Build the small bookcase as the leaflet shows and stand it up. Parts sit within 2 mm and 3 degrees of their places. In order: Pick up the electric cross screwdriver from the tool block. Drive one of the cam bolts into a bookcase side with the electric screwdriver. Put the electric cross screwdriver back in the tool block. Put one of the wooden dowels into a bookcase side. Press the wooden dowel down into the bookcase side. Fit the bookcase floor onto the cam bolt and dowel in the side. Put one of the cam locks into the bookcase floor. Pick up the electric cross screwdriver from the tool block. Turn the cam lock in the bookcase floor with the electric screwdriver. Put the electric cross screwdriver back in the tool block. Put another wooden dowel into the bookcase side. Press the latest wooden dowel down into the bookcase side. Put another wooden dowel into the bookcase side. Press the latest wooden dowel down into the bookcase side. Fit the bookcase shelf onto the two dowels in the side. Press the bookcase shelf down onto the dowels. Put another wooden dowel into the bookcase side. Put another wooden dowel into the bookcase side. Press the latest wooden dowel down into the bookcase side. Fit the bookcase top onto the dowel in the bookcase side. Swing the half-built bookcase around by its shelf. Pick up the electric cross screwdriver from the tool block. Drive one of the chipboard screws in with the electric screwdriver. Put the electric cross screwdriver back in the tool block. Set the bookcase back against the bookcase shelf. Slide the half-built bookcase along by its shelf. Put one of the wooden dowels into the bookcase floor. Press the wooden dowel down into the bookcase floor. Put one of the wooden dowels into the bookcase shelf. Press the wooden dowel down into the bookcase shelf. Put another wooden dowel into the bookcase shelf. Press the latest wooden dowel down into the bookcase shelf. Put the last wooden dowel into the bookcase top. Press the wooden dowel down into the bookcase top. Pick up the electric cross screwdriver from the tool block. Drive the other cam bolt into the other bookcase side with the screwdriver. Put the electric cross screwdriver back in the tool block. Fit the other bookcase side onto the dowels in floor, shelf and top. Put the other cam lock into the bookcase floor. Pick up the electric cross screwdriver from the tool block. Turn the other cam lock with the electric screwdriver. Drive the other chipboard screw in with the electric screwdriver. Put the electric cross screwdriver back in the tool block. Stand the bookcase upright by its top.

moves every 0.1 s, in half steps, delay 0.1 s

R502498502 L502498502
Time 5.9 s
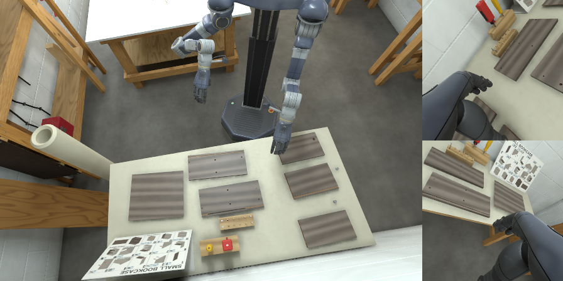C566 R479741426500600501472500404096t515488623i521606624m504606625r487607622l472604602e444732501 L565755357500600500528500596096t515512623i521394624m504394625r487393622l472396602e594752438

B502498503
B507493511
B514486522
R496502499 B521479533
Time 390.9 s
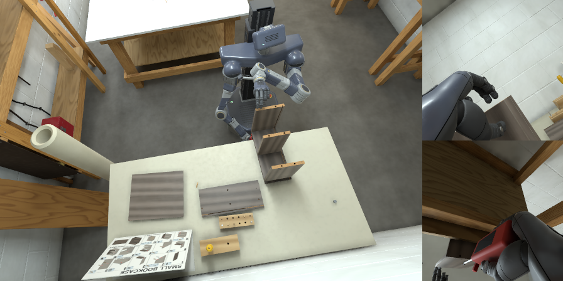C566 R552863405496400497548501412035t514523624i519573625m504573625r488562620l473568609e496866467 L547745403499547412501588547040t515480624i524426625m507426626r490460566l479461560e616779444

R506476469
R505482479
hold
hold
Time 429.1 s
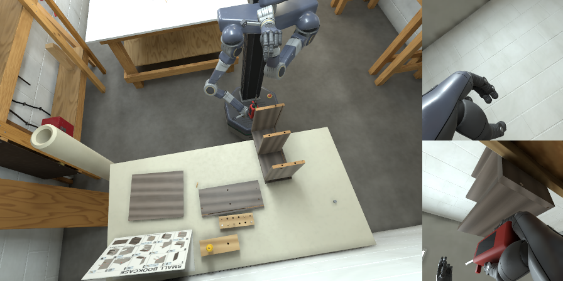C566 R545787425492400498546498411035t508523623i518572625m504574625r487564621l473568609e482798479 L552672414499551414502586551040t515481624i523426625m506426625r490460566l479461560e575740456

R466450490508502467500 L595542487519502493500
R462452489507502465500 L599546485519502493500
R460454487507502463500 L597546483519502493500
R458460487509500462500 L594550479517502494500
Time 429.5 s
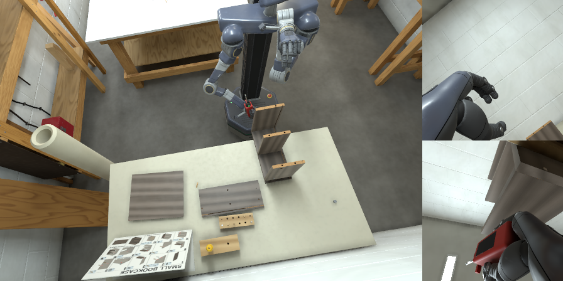C566 R535778422466406493543491410035t508523623i518572625m504574625r487564621l473568609e481799481 L573682411500563422507578563040t515481624i523426625m506426625r490460566l479461560e582744451

R454464488509500464500 L592554476514500496500
R452468488509500464500 L589558472512500496500
R452472486509500464500 L587558472512500496500
R454478486509500464500e501506520 L589560484512500496500
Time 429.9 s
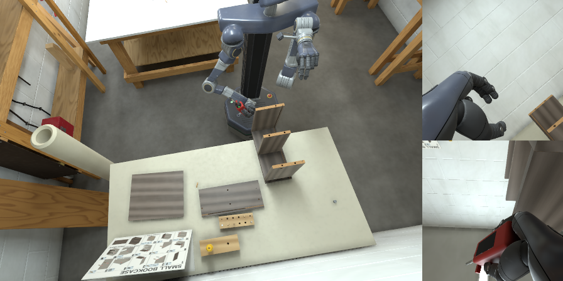C566 R524772418442420486540487409035t508523623i518572625m504574625r487564621l473568609e479798484 L592695404501570429510571570040t515481624i523426625m506426625r490460566l479461560e592752448

R452482486509500464500 L587564499510500497500
R452486488509500462500t509550475m501481494r500499500 L585566515510500497500
R452490488509498462500 L582568527510500497500
R454496486511498464500 L581568532508500497500
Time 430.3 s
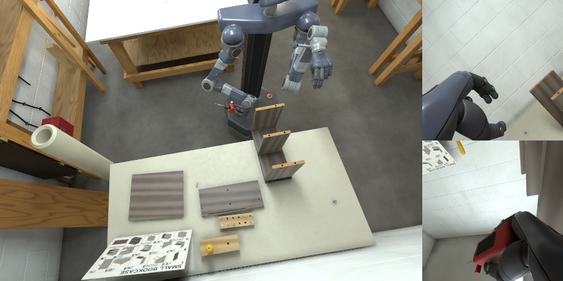C566 R512770414422441481536483408035t508523623i518572625m504574625r487564621l473568609e479799488 L611710406503575434512565575040t515481624i523426625m506426625r490460566l479461560e601762447

R456498486512498466500 L579566532508500497500
R460500487510498466500r501500500 L574564528510502497500
R464502489508496469500 L570558527508500497500e510522511
R468506490508496471500 L568552525506500497500e441484510
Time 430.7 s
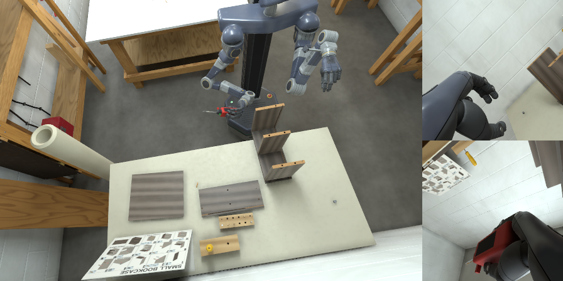C566 R503772411410464476533481407035t509523623i518572625m504574625r487564621l473568609e478799492 L627725412504578438514561578040t515481624i523426625m506426625r490460566l479461560e608770449

R468508490508498473500 L562552526508500497500e400446505
R468508490508498473500r500498500 L560554524510500497500e411424500
R470510488510498468500 L568560527510500497500e441410494
R472512488512496466500r500499500 L579566530510500497500e472400486
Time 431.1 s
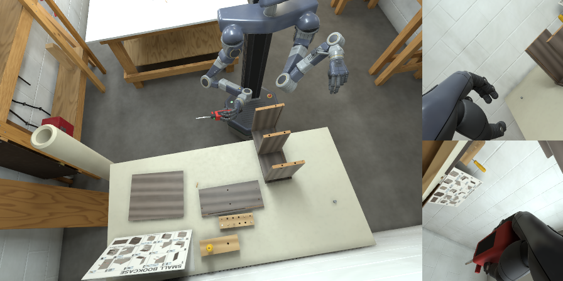C566 R495776408405487472530481406035t509523623i518572625m504574625r487564621l473568609e478800495 L641737417505582442515556581040t515481624i523426625m506426625r490460566l479461560e590755449

R474514487512496466500r500503500 L583570531510500497500e505398479
R474514487514498466500 L579568530510500497500e531412476
R476514489513498464500t508550475r500501500 L564556526508500497500e543438478
R480514489511498464500r501495499e527516506 L549542520508500497500e540460485
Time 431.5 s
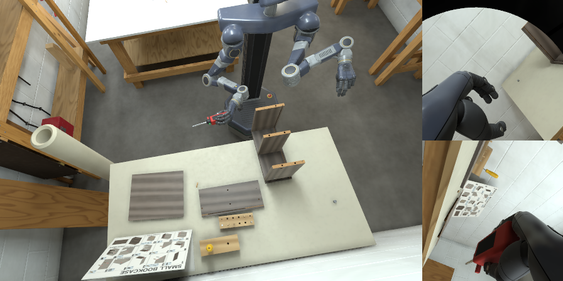C566 R489781404406515471527483405035t509523623i518572625m504574625r487565621l473568609e482802498 L658752423506585447516551584040t515481624i523426625m506426625r490460566l479461560e596736444

R482512488512498466500 L528522512e523480493
R485512490514498466500r500498500 L511506507
R487508490513500464500r500502501
R490504489513502464500
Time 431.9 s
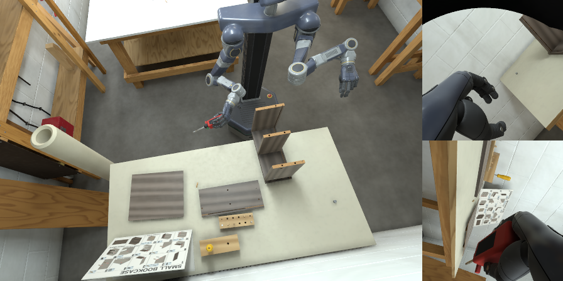C566 R486785402414543473523485404035t509523623i518572625m504574625r487564622l473568609e487803496 L661755425507586449517549585040t515481624i523426625m506426625r490460566l479461560e599733443

R496496488514502466500r500503500e484492440
R501492490512502466500e473482437
R505484491511502464500r500500499
R509474491511502464500r501495499 L500498502
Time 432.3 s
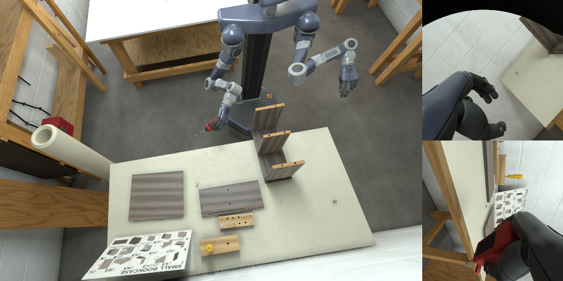C566 R486785399428567480518490402035t508523623i518572625m504574625r487565621l473568609e482800483 L661755425507586449517549586040t515481624i523426625m506426625r490460566l479461560e599734443

R517466492511502464500r501494499
R523460493509502464500
R529452494509502464500r500502501
R536444495509502464500r500504501
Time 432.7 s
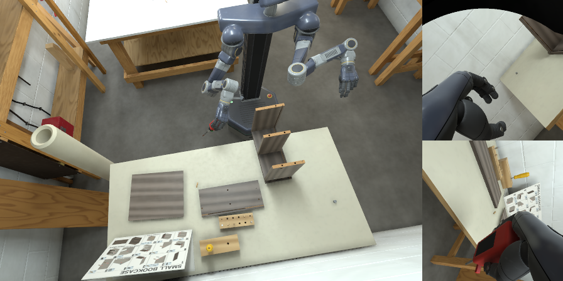C566 R492777397449585487514493401035t508523623i518572625m504574625r487564621l473568609e479792468 L661755424507586449517549585040t515481624i523426625m506426625r490460566l479461560e599734443

R542434498509500462500
R548430500507496465500r500501500e503444431
R545436502504496471500r500498499e489442449
R533450504505498477500e474444469
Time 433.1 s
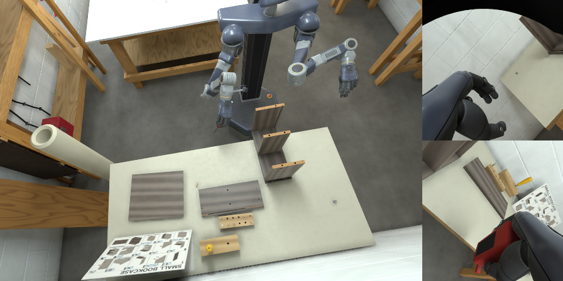C566 R502764397473596491514495401035t508523623i518572625m504574625r487565621l473568609e479780453 L661755424507586449517549585040t515481624i523426625m506426625r490460566l479461560e599734443

R517472504502500488500e476464487
hold
R502498502500500498500
hold
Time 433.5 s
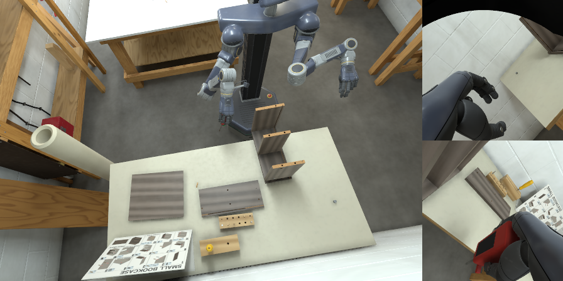C566 R505761397479597493514496401035t508523623i518572625m504574625r487564621l473568609e476775452 L661755425507586449517549586040t515481624i523426625m506426625r490460566l479461560e599734443

hold
R500496502 L486512484499508496500e477480509
L471524464501514492500e454466518
L459532447500520488500e444480522
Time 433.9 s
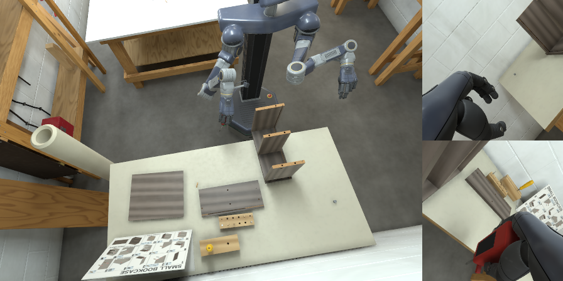C566 R505761397479597493514496401035t508523623i518572625m504574625r487564621l473568609e476775452 L658758420506586449523548585040t515481624i523426625m506426625r490460566l479461560e594730445

L452536440502522486500e447506523
L459532447502520488500e458522518
L468524460501514490500e470522514
L485514480499508494500
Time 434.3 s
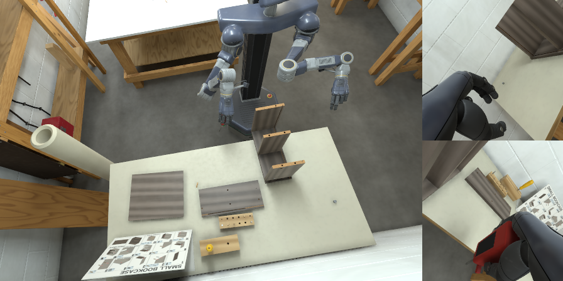C566 R505761397479597493514496401035t508523623i518572625m504574625r487564621l473568609e476775452 L649765408507586450539544581040t515481624i523426625m506426625r490460566l479461560e585733449

L496504497
hold
hold
hold
Le504544499
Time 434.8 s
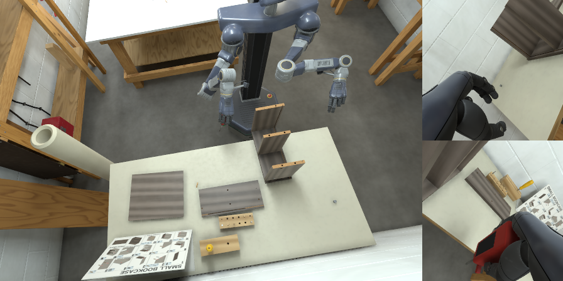C566 R505761397479597493514496401035t508523623i518572625m504574625r487564621l473568609e476775453 L648765408507586449541544580040t515481624i523426625m506426625r490460566l479461560e584733450

L504498503e508586499
Le517598504
Le521596509
Le526594515
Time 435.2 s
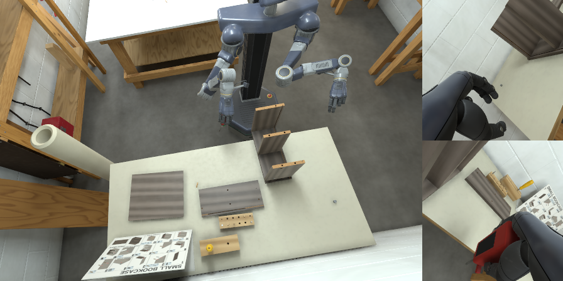C566 R505761397479597493514496401035t508523623i518572625m504574625r487564621l473568609e476775453 L648765408508586449540544580040t515481624i523426625m506426625r490460566l479461560e588753450

Le533592518
Le537586521
L500500502e542580525
Le546574528
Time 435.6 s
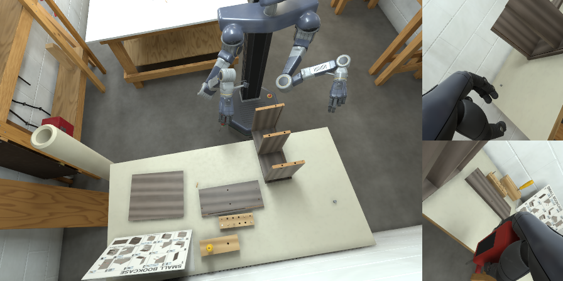C566 R505761397479597493514496401035t508523623i518572625m504574625r487564621l473568609e476775453 L648765408508586449540544580040t515481624i523426625m506426625r490460566l479461560e596772455

Le550570530
Le553564531
Le555558535
Le557550537
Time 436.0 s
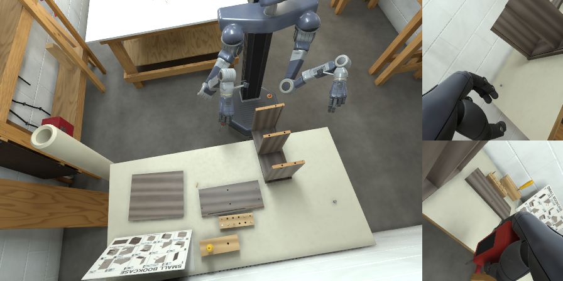C566 R505761397479597493514496401035t508523623i518572625m504574625r487564621l473568609e476775453 L648765408507586449540544580040t515481624i523426625m506426625r490460566l479461560e607786462

Le557546537
Le557540537
Le557534537
Le555528537
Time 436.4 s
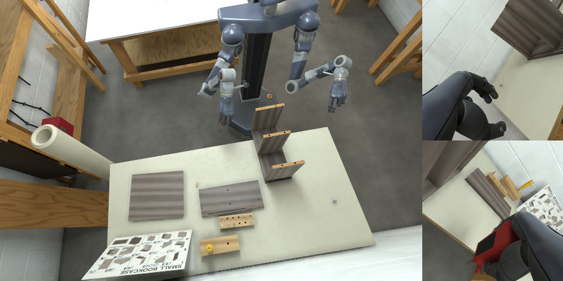C566 R505761397479597493514496401035t508523623i518572625m504574625r487564621l473568609e476775453 L648765408508586449540544580040t515481624i523426625m506426625r490460566l479461560e620795470

Le555522535
Le553518535
Le551514536
Le551510534
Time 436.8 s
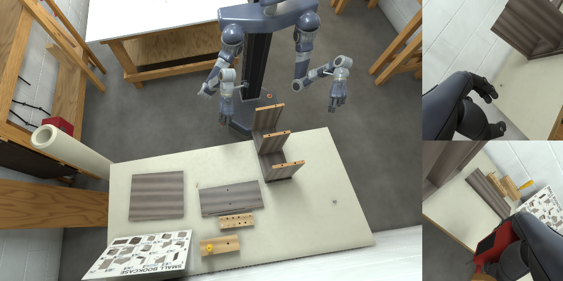C566 R505761397479597493514496401035t508523623i518572625m504574625r487564621l473568609e476775453 L648765408508586449540544580040t515481624i523426625m506426625r490460566l479461560e632799477

Le537506523
hold
L498498502
hold
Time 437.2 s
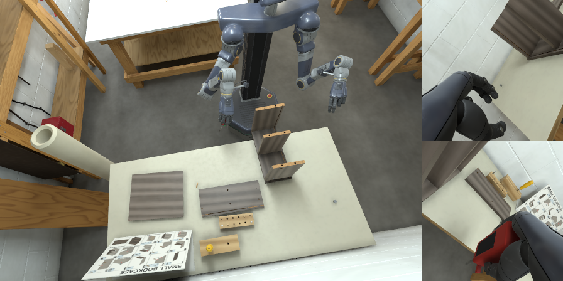C566 R505761397479597493514496401035t508523623i518572625m504574625r487564621l473568609e476775453 L648765408507586449540544580040t515481624i523426625m506426625r490460566l479461560e636800480

hold
hold
L502496502
L502490500498500500500e508496499
L501480496494500499500e516496500
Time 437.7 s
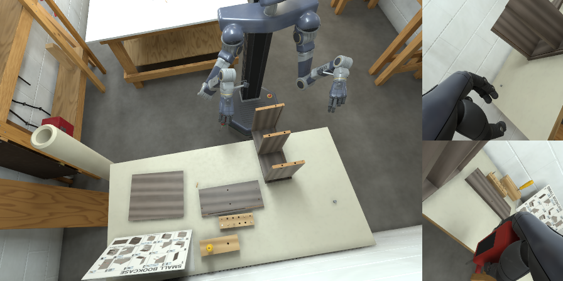C566 R505761397479597493514496401035t508523623i518572625m504574625r487564621l473568609e476775453 L648765408507586449540544580040t515481624i523426625m506426625r490460566l479461560e637799480

L501468492490500497500e524492499
L499458490488500498500e534490497
L499452490485500496500e542486498
L497450490485500496500e549484504
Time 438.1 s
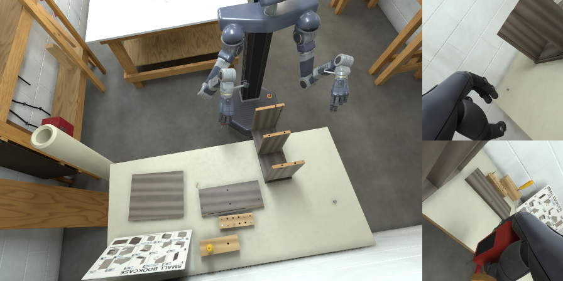C566 R505761397479597493514496401035t508523623i518572625m504574625r487564621l473568609e476775453 L648757405509581442541550576040t515481624i523426625m506426625r490460566l479461560e644797480

L495450491485502496500e555480507
L493454491487502494500e560476514
L491460493489504495500e565474520
L488470498491504495500e566472527
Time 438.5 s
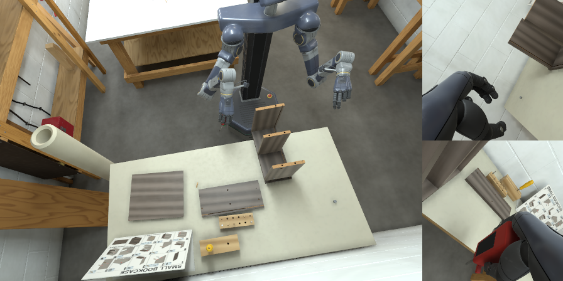C566 R505761397479597493514496401035t508523623i518572625m504574625r487564621l473568609e476775453 L647747402512575435544555571040t515481624i523426625m506426625r490460566l479461560e658792482

L488486500496504497500e567470535
L490498501500504498500e566468544
L494512503504504499500e563466550
L497526506506502501500e558466555
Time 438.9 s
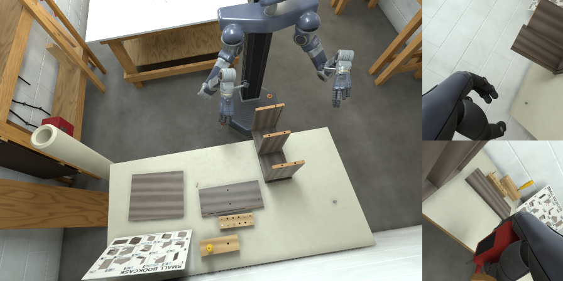C566 R505761397479597493514496401035t508523623i518572625m504574625r487564621l473568609e476775453 L645745401512573433548555568040t515481624i523426625m506426625r490460566l479461560e672785491

L501538510510500503500e552466558
L506544511513500504500e544466557
L510546515513498506500e536468556
L512548517513496508500e529470553
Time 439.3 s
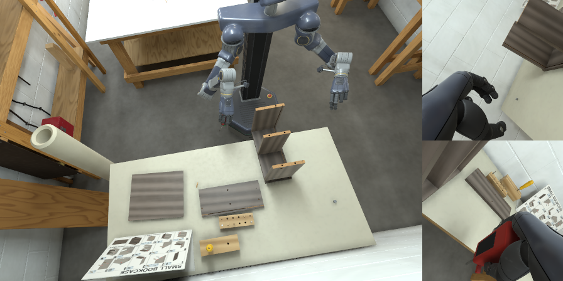C566 R505761397479597493514496401035t508523623i518572625m504574625r487564621l473568609e476775453 L645754403510579439546550573040t515481624i523426625m506426625r490460566l479461560e682777504

L512544517513496508500e524472545
L512538517513496506500e519476536
L508530515509496505500e512482529
L506520511506498503500e506490517
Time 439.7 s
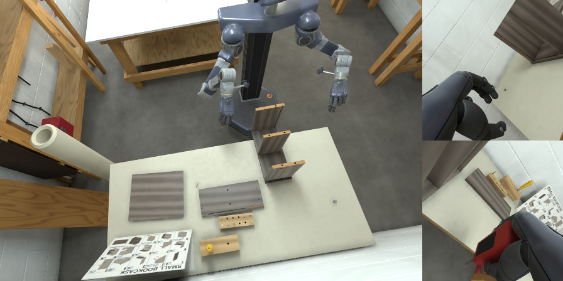C566 R505761397479597493514496401035t508523623i518572625m504574625r487564621l473568609e476775453 L648763407508585447541545579040t515481624i523426625m506426625r490460566l479461560e686773513

L503510508e503494508
Le502496502
hold
hold
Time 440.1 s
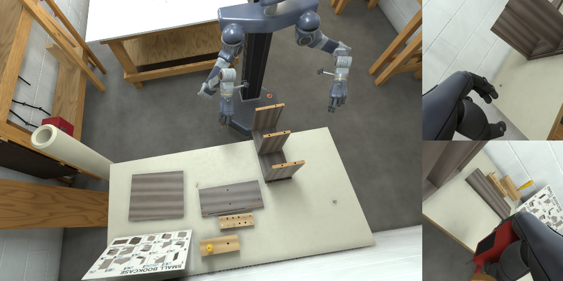C566 R505761397479597493514496401035t508523623i518572625m504574625r487564621l473568609e476775453 L648766408507586449540544580040t515481624i523426625m506426625r490460566l479461560e687772514

hold
hold
L498498500
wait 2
Rt510550475i502469488m500480493r501499500
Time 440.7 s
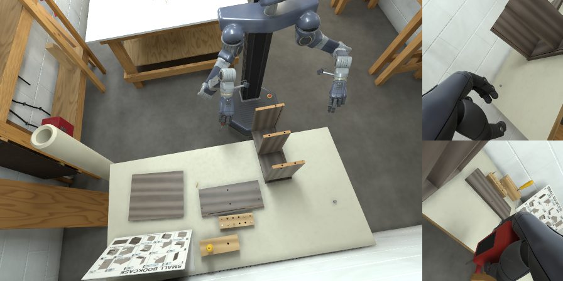C566 R505761397479597493514496401035t508523623i518572625m504574625r487564621l473568609e476775453 L648765408507586449541544580040t515481624i523426625m506426625r490460566l479461560e687772514

hold
hold
B502497502
B507491507
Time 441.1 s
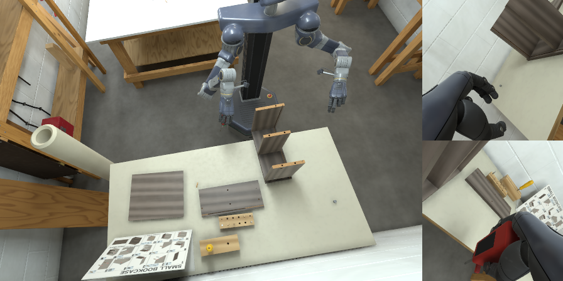C566 R505761397479597492514495401035t509523623i522572625m505574625r488564621l473568609e476775452 L648765408507586449540544580040t515481624i523426625m506426625r490460566l479461560e687772514

B513483513
B519475518
B525468522
B530463527
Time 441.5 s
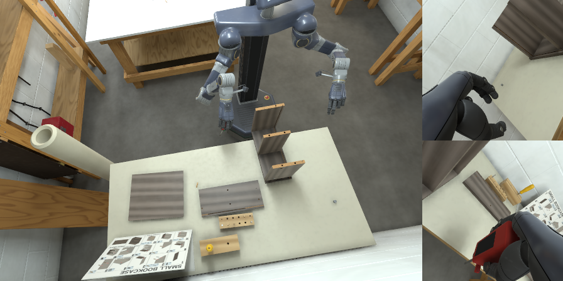C566 R503761384479597491519495402035t509523623i522572625m505574625r488564621l473568609e471775438 L646765403509586450536544582040t515481624i523426625m506426625r490460566l479461560e678772511

B534458531
B537454534
L498498502 B540451537
B542449539
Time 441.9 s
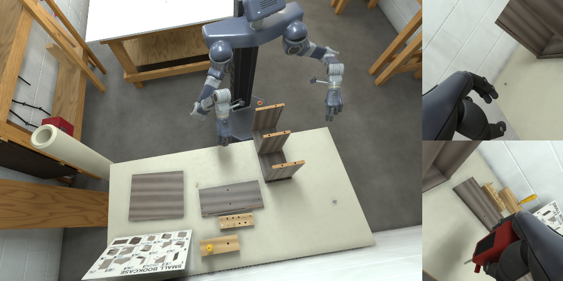C566 R501761360480597489529495405035t509523623i522572625m505574625r488564621l473568609e464775410 L641765393515586451528544585040t515481624i523426625m506426625r490460566l479461560e662772503

B543447539
B543447539
B542448539
B541451537
